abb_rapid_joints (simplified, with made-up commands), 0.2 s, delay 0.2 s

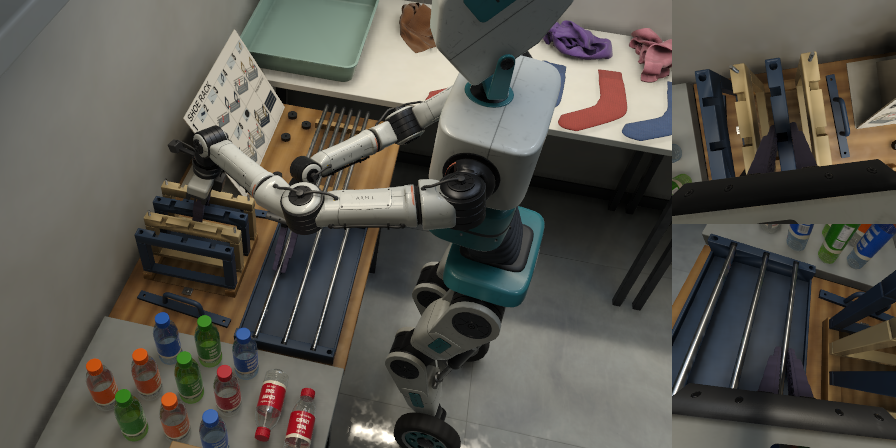R joints 46 -11 -63 57 -128 63 -49, 454 217 753, 3 53 -84, 98 16 14, 12. L joints 79 21 -81 49 -108 78 37, 667 225 862, 20 3 -98, 15 -99 0, 24. Torso joints 366. Base. Camera -28 1222 2174, 21 -63 -75, -93 -37 4
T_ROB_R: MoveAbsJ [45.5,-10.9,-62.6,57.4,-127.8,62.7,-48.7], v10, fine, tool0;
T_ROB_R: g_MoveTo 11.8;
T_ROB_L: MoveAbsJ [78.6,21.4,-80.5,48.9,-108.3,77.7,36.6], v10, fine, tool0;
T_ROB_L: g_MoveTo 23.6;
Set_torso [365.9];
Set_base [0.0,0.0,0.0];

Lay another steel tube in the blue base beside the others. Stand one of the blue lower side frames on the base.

T_ROB_R: MoveAbsJ [45.5,-11.3,-62.7,56.8,-127.8,62.3,-48.9], v20, fine, tool0;
T_ROB_R: g_MoveTo 26.8;
T_ROB_L: MoveAbsJ [78.6,21.3,-80.5,48.8,-108.3,77.7,36.6], v10, fine, tool0;
T_ROB_L: g_MoveTo 0.2;
